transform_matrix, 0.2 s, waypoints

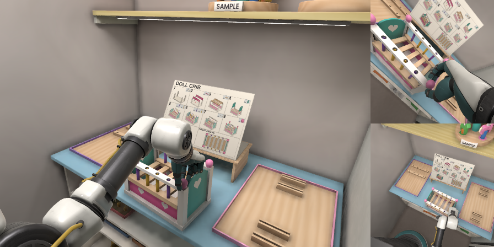R 507 -394 180, 0 -1 -100, 100 8 0, 30, tips 15 24 125, 24 69 125, 7 69 126, -10 40 64, -22 40 56. Base. Camera 14 -633 601, 83 40 -40, 45 -89 3
matrix: -0.083 0.997 -0.003 0.507 0.996 0.083 -0.007 -0.394 -0.007 -0.004 -1.000 0.180; gripper: 0.030; thumb: 0.015 0.024 0.125; index: 0.024 0.069 0.125; middle: 0.007 0.069 0.126; ring: -0.010 0.040 0.064; little: -0.022 0.040 0.056
base: 0.000 0.000 0.000

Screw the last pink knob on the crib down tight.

matrix: -0.520 0.854 -0.002 0.507 0.854 0.520 0.003 -0.395 0.003 0.000 -1.000 0.180; gripper: 0.029; thumb: 0.015 0.025 0.125; ring: -0.010 0.040 0.065; little: -0.022 0.040 0.058
